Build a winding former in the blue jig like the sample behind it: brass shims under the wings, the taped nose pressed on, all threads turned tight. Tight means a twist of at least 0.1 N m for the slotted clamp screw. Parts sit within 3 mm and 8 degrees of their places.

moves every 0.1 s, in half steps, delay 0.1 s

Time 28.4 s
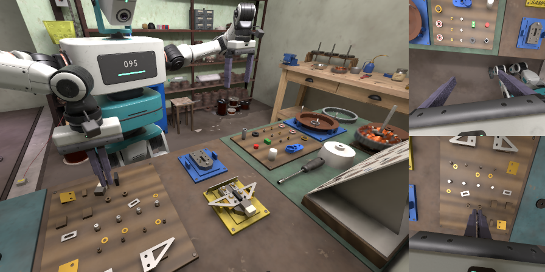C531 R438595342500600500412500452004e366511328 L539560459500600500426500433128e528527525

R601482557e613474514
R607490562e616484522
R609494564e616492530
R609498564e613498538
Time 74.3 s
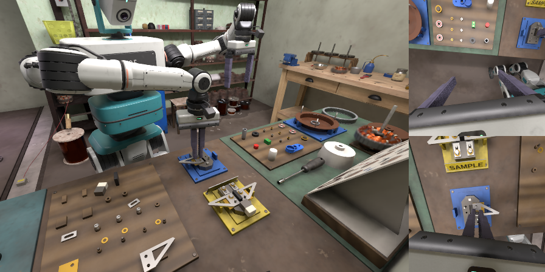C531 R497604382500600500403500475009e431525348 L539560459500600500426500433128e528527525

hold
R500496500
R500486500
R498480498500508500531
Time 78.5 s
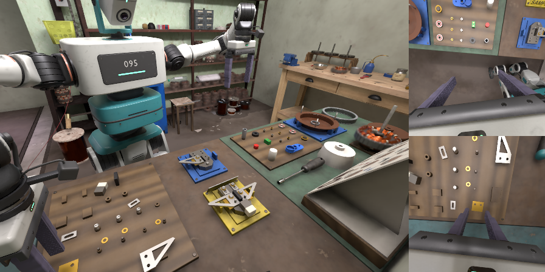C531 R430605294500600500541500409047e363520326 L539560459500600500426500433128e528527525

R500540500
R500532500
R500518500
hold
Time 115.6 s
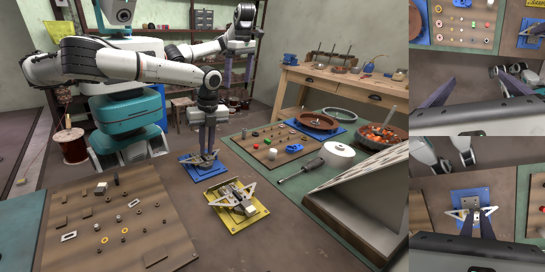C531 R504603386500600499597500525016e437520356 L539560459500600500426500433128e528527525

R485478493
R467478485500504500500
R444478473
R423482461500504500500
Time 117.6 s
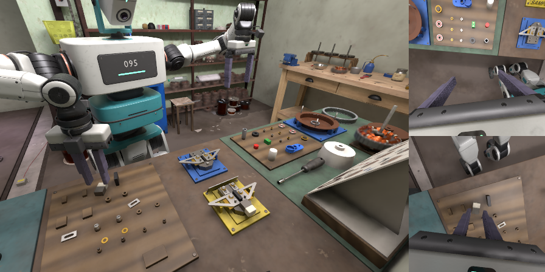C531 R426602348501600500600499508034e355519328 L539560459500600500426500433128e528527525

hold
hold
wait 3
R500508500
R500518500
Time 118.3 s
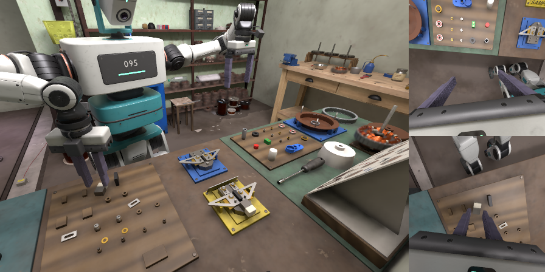C531 R426603347500600500600500508034e355519328 L539560459500600500426500433128e528527525

R500526500
R498530500
R498524500
R500514500
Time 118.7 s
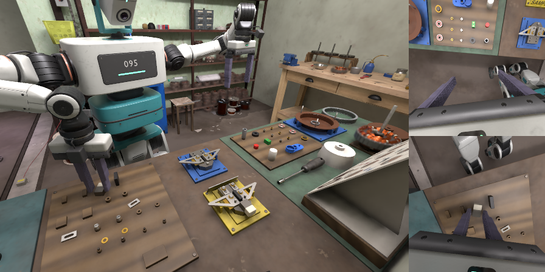C531 R425609347500600500600500508034e356521327 L539560459500600500426500433128e528527525

hold
hold
R500500500500502500465
hold
hold
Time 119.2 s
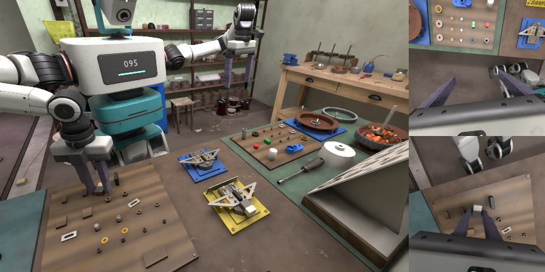C531 R426610347500600500600500508034e356522327 L539560459500600500426500433128e528527525

hold
hold
hold
hold
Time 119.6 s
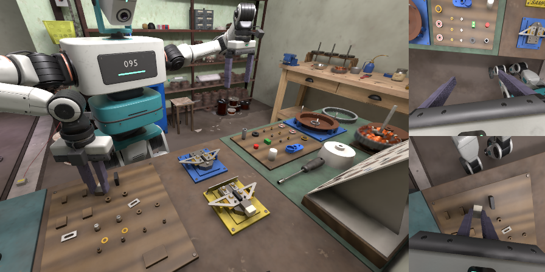C531 R426610347500600500600500507024e356522327 L539560459500600500426500433128e528527525

hold
R500490500
R500478500
R500464500
R502454500500496500500
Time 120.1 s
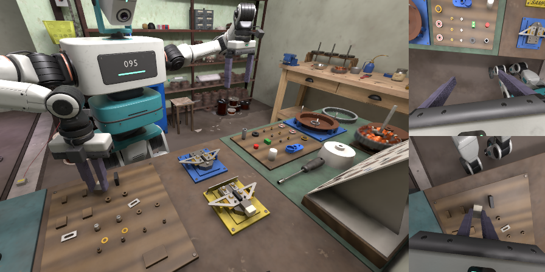C531 R426607347500600500600500507024e355521327 L539560459500600500426500433128e528527525

R510454503500478500500
R521462508500456502500e524476500
R545468514500432500500e551472496
R564474522500416500500e573472494
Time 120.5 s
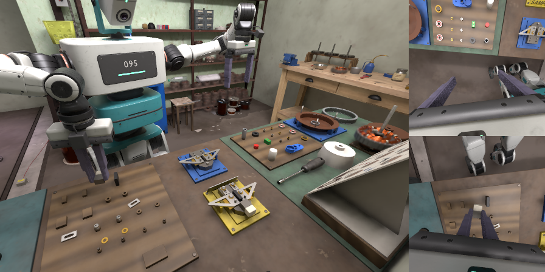C531 R429598348500600500595500531024e357517328 L539560459500600500426500433128e528527525

R574480527500408500500
R578486527500408500500
R582490527500408498500
R582494527500406498500
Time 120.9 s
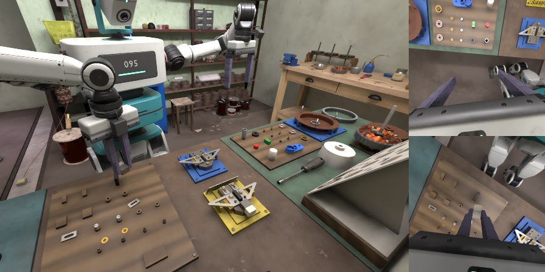C531 R445594354499600500554501584024e375513327 L539560459500600500426500433128e529527525

R582496527500406498500e583502509
R582498527500408498500e583504515
R582498529500408498500e583510519
R582500529500408498500e578516521
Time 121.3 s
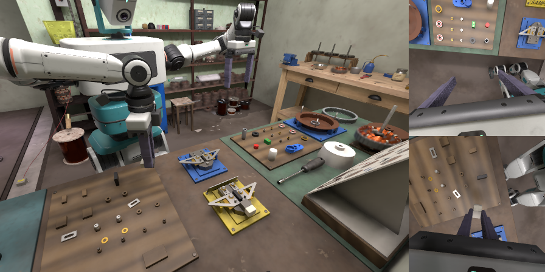C531 R464593360499600500486500599024e394514329 L539560459500600500426500433128e528527525

R582500527500408498500e576518525
R582502525500406500500e576518531
R582504527500406500500
R580504527500406498500
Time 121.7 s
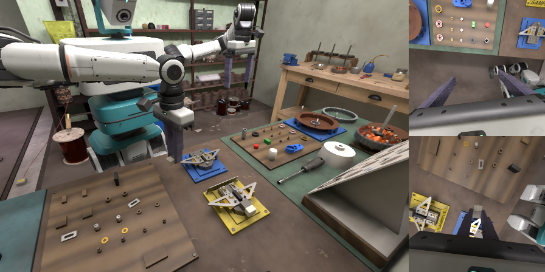C531 R482594366499600500425499566024e412517335 L539560459500600500426500433128e528527525

R580506527500406498500
R578510527500408498500
R568516524500408498500
R553518517498410498500
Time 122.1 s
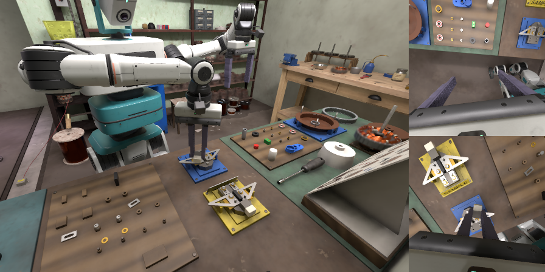C531 R499596372499600501400499502024e428523344 L539560459500600500426500433128e528527525

R533518509498426498500
R520518504500446498500
R508514503500472500500
R502510500500492500500
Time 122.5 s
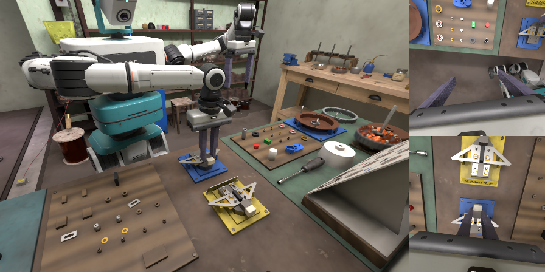C531 R506600374500600500411500454024e434528350 L539560459500600500426500433128e528527525

R500510500
R498508500
hold
hold
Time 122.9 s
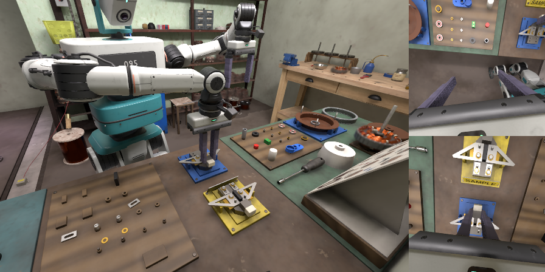C531 R506602374500600500412500453024e435529350 L539560459500600500426500433128e528527525

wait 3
R500500500
R502502502500498500500
R502506502
R500508502
R500510500
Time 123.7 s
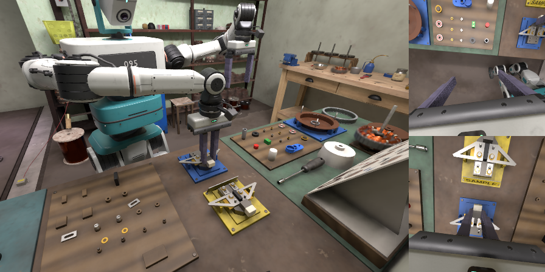C531 R506603375500600500412500452024e435530351 L539560459500600500426500433128e528527525

R500510500
R500510500
R500506500
hold
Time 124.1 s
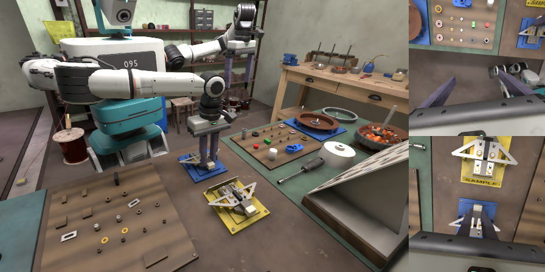C531 R506604375500600500412500452024e435531350 L539560459500600500426500433128e528527525

hold
R500508500
R500512500
R500516500
R500520500
R500524500
R500526500
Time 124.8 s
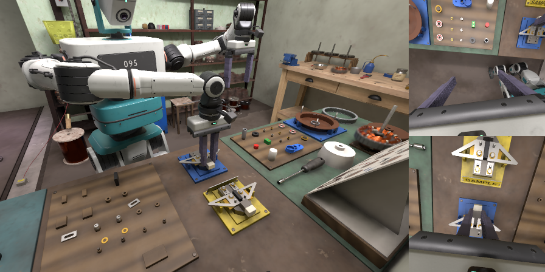C531 R506604375500600500412500452024e435531351 L539560459500600500426500433128e528527525

hold
hold
R500512500
R500502502500500500510
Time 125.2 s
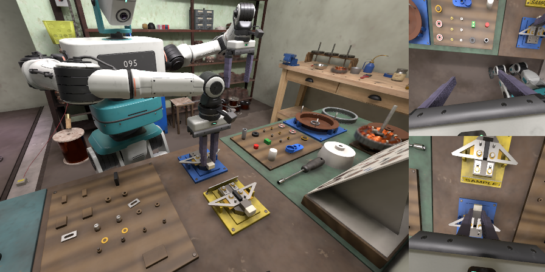C531 R506604375500600500412500452024e435531351 L539560459500600500426500433128e528527525

R500500502500500500505
hold
hold
hold
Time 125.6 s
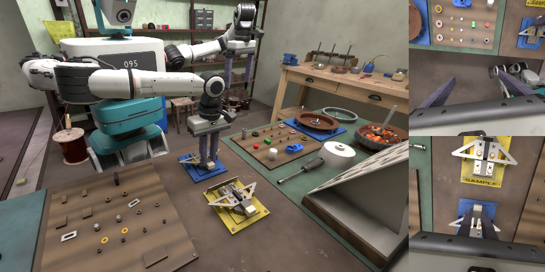C531 R506604375500600500412500452028e435531350 L539560459500600500426500433128e529527525

hold
R500498498
R498488500
R498478502
R498482504
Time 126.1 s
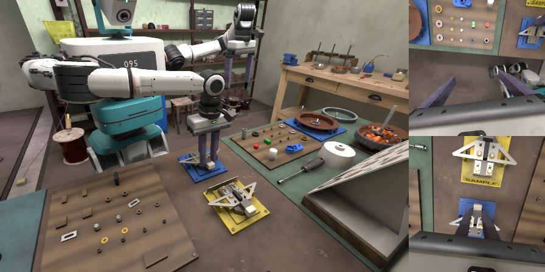C531 R506603375500600500412500452029e435530350 L539560459500600500426500433128e528527525

hold
hold
R500500500500500500471
hold
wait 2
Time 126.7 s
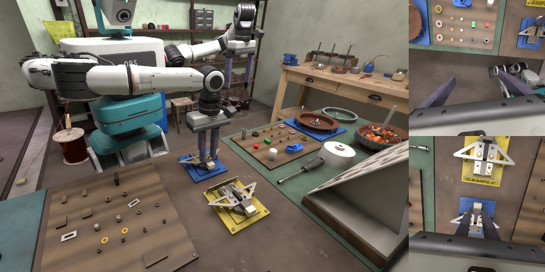C531 R505601375500600500412500452029e434529350 L539560459500600500426500433128e528527525

hold
hold
hold
hold
R500508500
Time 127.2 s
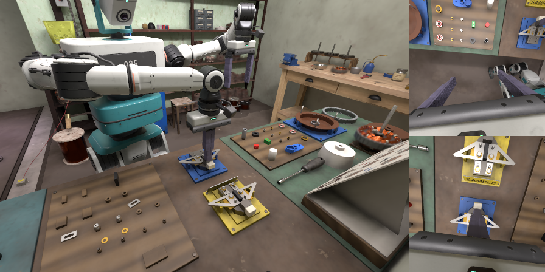C531 R505601375500600500412500452000e434529350 L539560459500600500426500433128e528527525

R500516500
R500520500
R500526500
R500530500
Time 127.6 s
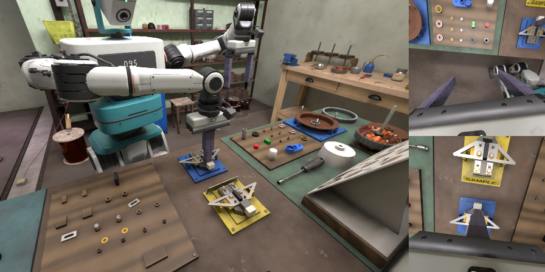C531 R505602375501600500412500452000e435530350 L539560459500600500426500433128e528527525

R500532500
R500534500
R500538500
hold
hold
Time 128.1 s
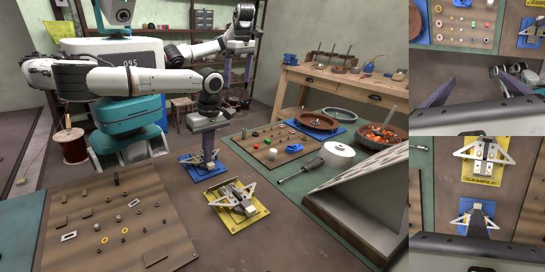C531 R505602375501600500412501453000e435530350 L539560459500600500426500433128e528527525

R500530500
R500524500
R500512500
R500500502500498500519
R497492514500488500500
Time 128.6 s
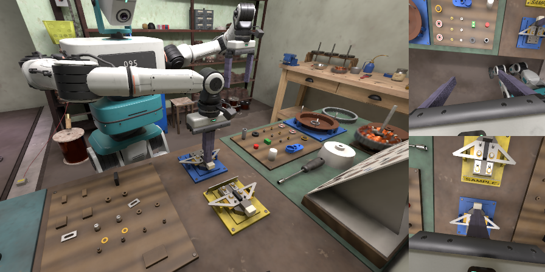C531 R505602375500600500412500453000e435530350 L539560459500600500426500433128e528527525

R493486530500474500500
R492490545500460500500
R489500551500454500500
R490508541500460500500
